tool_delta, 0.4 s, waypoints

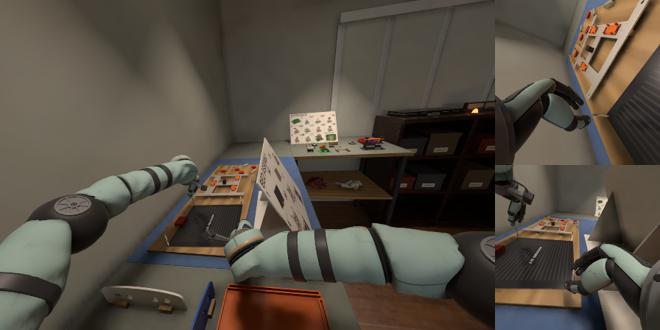R -76 369 378, -53 75 39, 47 -12 87, 20, tips 13 22 104, 18 54 105, 4 55 105. L -264 337 610, -35 92 15, -9 13 -99, 22, tips 13 -22 104, 18 -56 105, 3 -57 105. Base. Head 15 2. Camera 413, -3 36 93, 100 8 0

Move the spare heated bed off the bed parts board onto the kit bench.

R500500500500500500499t500502500i500501500m500500499 L500503501502479520493t500497500i500502500m500502500 B500501500 E500500
